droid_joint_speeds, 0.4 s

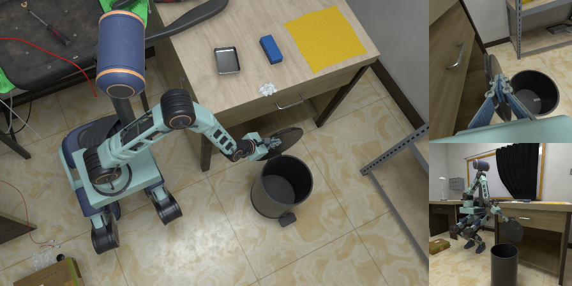R joints -85 44 -13 113 -31 -34 -155, 146 655 586, 0 80 -59, 100 1 0, 0. Torso joints 41. Camera 508 117 2010, -31 20 -93, 43 90 5

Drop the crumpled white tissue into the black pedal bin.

[0.25, -0.41, 0.13, 0.11, -0.56, 0.19, 0.29, 0.82, 0.000]
